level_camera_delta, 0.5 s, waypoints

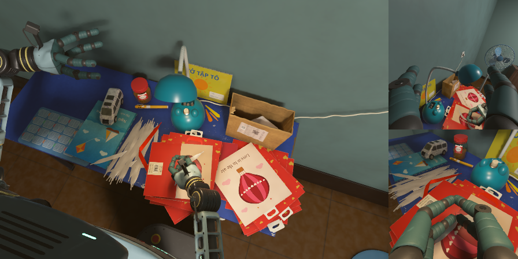R -86 884 298, -43 57 70, 85 -2 53, 0, tips 19 -3 131, 19 6 133, -19 12 129, -19 -2 128. L -265 500 458, 98 7 16, 18 -20 -96, 112, tips 19 66 131, 19 -66 131, -19 -66 131, -19 66 131. Camera 987, -3 90 44, 100 3 0

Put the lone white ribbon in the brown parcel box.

R500474500500500500500t500532475i500453455m500462471r500536468 L500499500500500500500
